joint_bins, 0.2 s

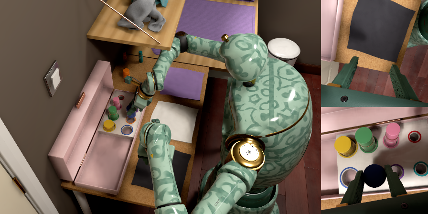R joints 99 21 -85 107 90 -107 114, 572 -35 90, 49 5 -87, 9 -100 0, 39. L joints 110 70 -71 133 150 -119 18, 390 251 182, 1 -16 -99, -100 -1 -1, 60. Torso joints 190. Base. Camera 275 775 1113, 13 -63 -76, -98 -22 2

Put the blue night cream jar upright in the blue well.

129 109 126 115 126 127 133 76 128 128 128 128 128 128 128 138 128 128 128 128
